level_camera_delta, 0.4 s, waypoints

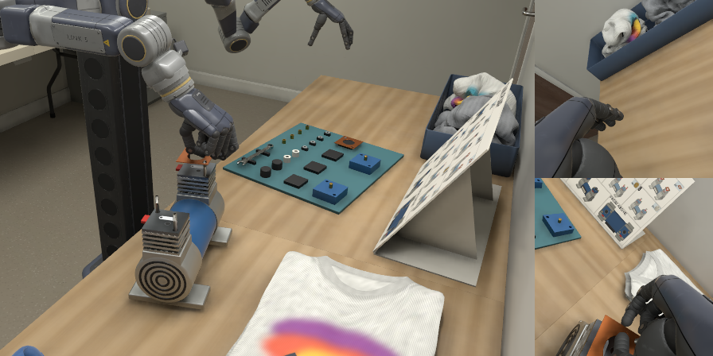R -84 452 870, -6 100 3, 98 6 -17, 2, tips 18 34 107, 18 57 108, 7 45 63, -10 43 55, -22 42 51. L 218 451 1699, 0 100 0, -99 0 14, 96, tips 15 12 123, 21 -106 124, 4 -106 125, -13 -107 122, -28 -104 102. Base. Camera 1425, 2 49 87, 100 -5 0

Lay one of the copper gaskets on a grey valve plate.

R500515500500500500498t500506497i501493496m500500500r500500500l501500500 L500500500500500500500 B500500500
